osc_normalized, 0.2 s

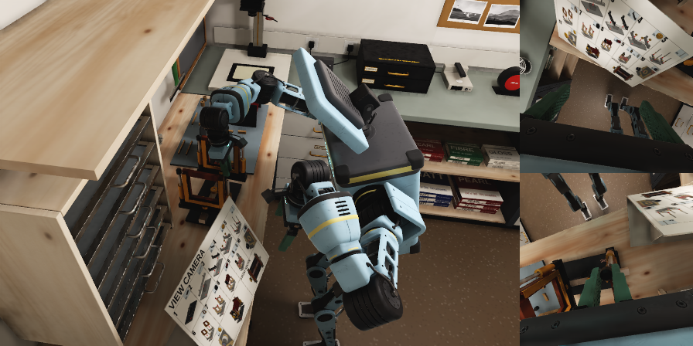R 471 -22 284, -17 5 -98, 28 96 0, 18. L 317 289 352, 26 0 -97, 0 -100 0, 110. Base. Camera 429 955 1175, -5 -73 -68, -100 4 3

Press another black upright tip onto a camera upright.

[-0.006, 0.030, -0.040, 0.000, -0.001, 0.016, 1.00, 0.000, 0.000, 0.000, 0.000, 0.000, 0.000, -1.00, 0.000, 0.000, 0.000]
